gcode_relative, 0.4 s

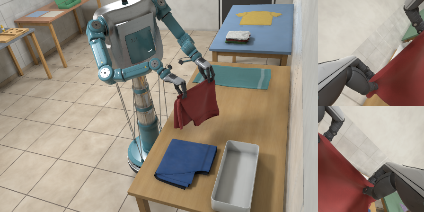R 601 -97 1133, 34 4 -94, 93 11 34, 2, tips 18 33 125, 21 51 126, 2 50 124. L 601 102 1133, 34 0 -94, -94 -1 -34, 3, tips 13 -32 124, 22 -49 125, 4 -51 126. Base. Camera 1540 -895 1971, -67 45 -58, 63 77 -13

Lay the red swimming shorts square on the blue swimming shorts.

T1 G91 G1 X0.0 Y0.0 Z0.0 A0.0 B0.0 C0.0 S0.0
T2 G91 G1 X0.0 Y0.0 Z0.0 A0.0 B0.0 C0.0 S0.0
M100 (base) 35.4 -114.4 6.4
